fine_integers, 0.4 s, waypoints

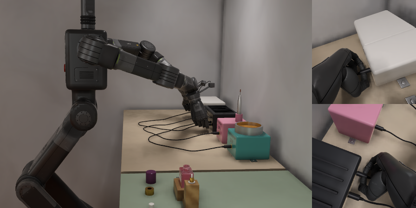R 567 61 25, 42 34 -84, -8 -91 -41, 0, tips 18 36 106, 19 57 108, 7 45 63, -10 43 56, -22 42 51. L 593 354 25, 40 -2 -92, -4 -100 0, 0, tips 17 -35 106, 19 -56 108, 7 -45 63, -10 -43 56, -22 -41 51. Base. Camera 29 -1675 484, 16 97 -19, 99 -16 1
56675,6092,2541,-26758,2395,-5605,24,1776,3553,10583,1850,5656,10777,667,4497,6279,-972,4324,5615,-2214,4154,5103,59284,35362,2491,30662,-628,6375,14,1661,-3544,10566,1851,-5640,10786,675,-4477,6297,-1009,-4300,5634,-2182,-4140,5100,0,0,0

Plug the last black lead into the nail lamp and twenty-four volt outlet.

56936,6042,2735,-26753,2395,-5691,15,2110,5468,9437,2297,3617,9339,665,4497,6263,-978,4341,5588,-2207,4151,5084,59549,35288,2658,30624,-649,6474,0,2041,-5556,9315,2300,-3697,9391,673,-4477,6280,-1017,-4306,5595,-2157,-4141,5075,-10,-1,2
